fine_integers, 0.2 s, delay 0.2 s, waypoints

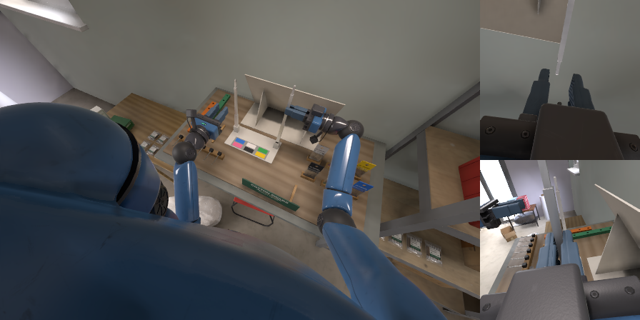R 614 88 1041, 2 100 0, 100 -2 -1, 9. L 499 318 1039, 100 -2 0, 2 100 0, 28. Base. Head 27 59. Camera 91 31 1493, 46 23 -86, 45 -89 0
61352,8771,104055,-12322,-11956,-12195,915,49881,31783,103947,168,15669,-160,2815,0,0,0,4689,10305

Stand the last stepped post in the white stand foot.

61407,8779,103245,-12317,-11952,-12196,30,49947,31778,103989,167,15706,-174,2815,49,52,4,4689,10305
